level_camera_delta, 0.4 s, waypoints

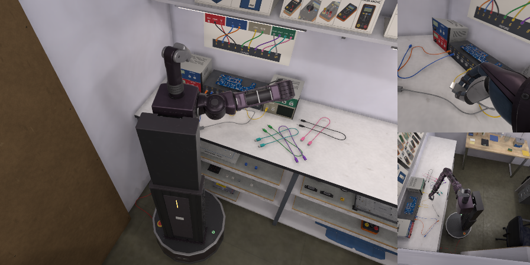R 196 1163 1193, -42 91 -1, -2 1 100, 11, tips 13 27 105, 19 51 105, 3 51 105, -11 47 103, -24 49 92. Base. Camera 2125, -2 76 65, 100 3 0

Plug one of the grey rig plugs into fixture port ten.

R500500500500500500489t502522492i499489496m501491496r500500500 B500500503
